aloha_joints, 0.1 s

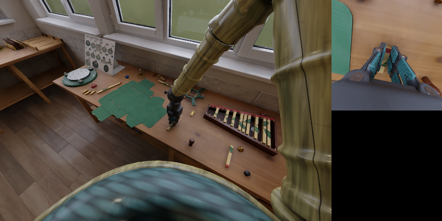R joints 132 -11 31 114 -40 -25 88, 578 87 758, -1 -1 -100, -37 -93 1, 16. Torso joints 549. Base. Head 15 49. Camera 125 20 1394, 63 17 -76, 26 -97 0
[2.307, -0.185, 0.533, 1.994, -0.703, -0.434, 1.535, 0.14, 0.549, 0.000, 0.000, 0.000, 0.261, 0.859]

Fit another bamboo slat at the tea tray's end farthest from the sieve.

[2.321, -0.175, 0.541, 1.999, -0.697, -0.446, 1.529, 0.09, 0.549, 0.000, 0.000, 0.000, 0.261, 0.859]
